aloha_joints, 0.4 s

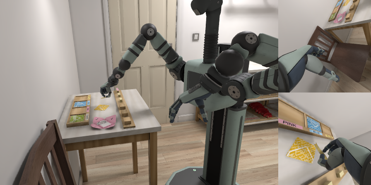R joints 147 9 -12 114 29 -1 38, 481 -429 58, 4 -6 -100, 47 -88 7, 2, tips 15 28 91, 16 48 92, 5 37 58, -8 34 52. L joints 165 66 44 108 65 -32 -81, 436 305 202, -1 0 -100, -77 64 0, 81, tips 13 10 103, 18 -89 104, 3 -89 105, -11 -90 102. Torso joints 590. Base. Camera 821 741 476, -42 -85 -31, -89 45 -3
[2.873, 1.150, 0.765, 1.892, 1.136, -0.560, -1.405, 1.00, 0.013, 0.010, 0.103, 0.018, -0.089, 0.104, 0.003, -0.089, 0.105, -0.011, -0.090, 0.102, 2.569, 0.152, -0.206, 1.981, 0.514, -0.023, 0.663, 0.03, 0.015, 0.028, 0.091, 0.016, 0.048, 0.092, 0.005, 0.037, 0.058, -0.008, 0.034, 0.052, 0.590, 0.000, 0.000, 0.000]

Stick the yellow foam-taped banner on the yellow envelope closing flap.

[2.872, 1.150, 0.765, 1.892, 1.136, -0.560, -1.406, 1.00, 0.013, 0.010, 0.103, 0.018, -0.089, 0.104, 0.003, -0.089, 0.105, -0.011, -0.090, 0.102, 2.592, 0.266, -0.263, 1.997, 0.240, 0.163, 0.191, 0.00, 0.015, 0.029, 0.090, 0.016, 0.046, 0.091, 0.005, 0.037, 0.058, -0.008, 0.034, 0.053, 0.590, 0.000, 0.000, 0.000]
